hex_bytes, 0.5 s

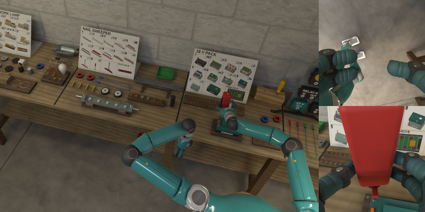R 458 1275 1118, 4 41 91, 100 -2 -4, 35, tips 0 -25 144, 12 27 147, -12 28 147. L 198 1314 806, 0 100 0, 56 0 83, 33, tips 0 26 129, 12 -24 131, -12 -24 131. Base. Camera 1485, 5 76 65, 100 -6 0

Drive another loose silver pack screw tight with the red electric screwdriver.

8258087E890280B785D79800800800800800800800800800800800800800800800BB7800800800800800800800800800800800800
